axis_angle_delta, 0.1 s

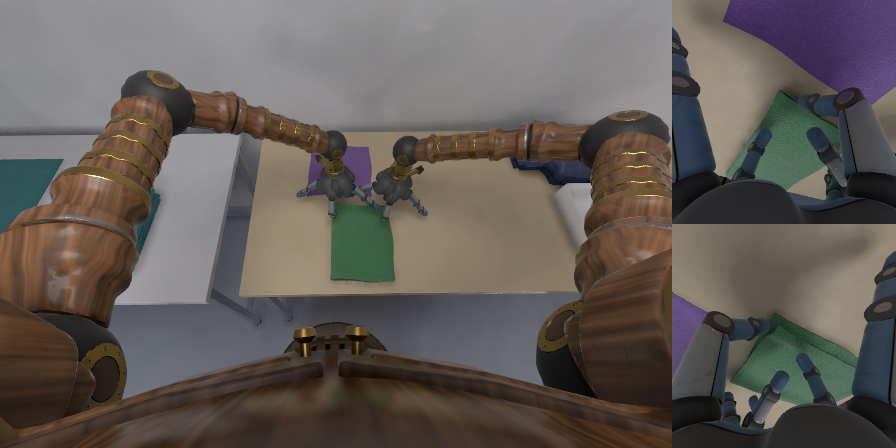R 618 -200 849, -3 7 -100, -97 26 5, 63, tips 0 -41 179, 144 0 160, 0 41 179, -146 0 158. L 637 -26 849, -6 -5 -100, 97 -26 -4, 63, tips 0 41 179, 146 0 158, 0 -41 179, -145 0 159. Base. Camera 103 -4 1703, 46 -1 -89, -3 -100 0

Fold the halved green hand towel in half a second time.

right position: -0.1 0.4 -0.9; rotation: 1.00 0.09 0.00 0.6; gripper: 6.4; thumb: 0.0 0.0 0.0; index: 0.3 0.0 -0.3; middle: 0.0 0.0 0.0; ring: 0.0 0.0 0.0
left position: 0.1 0.2 -1.0; rotation: -0.93 0.37 -0.03 1.0; gripper: 6.5; thumb: 0.0 0.0 0.0; index: 0.0 0.0 0.0; middle: 0.0 0.0 0.0; ring: -0.3 0.0 -0.3
base: 0.0 0.0 0.0
